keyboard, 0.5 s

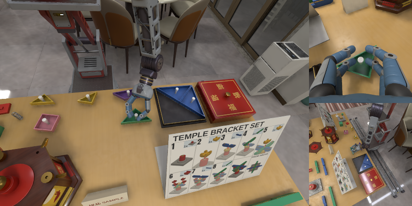R -21 575 301, -23 63 -74, -95 1 31, 22, tips 18 -19 147, 18 19 147, -18 19 146, -18 -20 146. Base. Camera 623, 10 83 54, 99 -11 0

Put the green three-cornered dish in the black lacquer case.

> x16 thumb 0 9 0 index 0 -8 0 middle 0 -9 1 ring 0 8 0
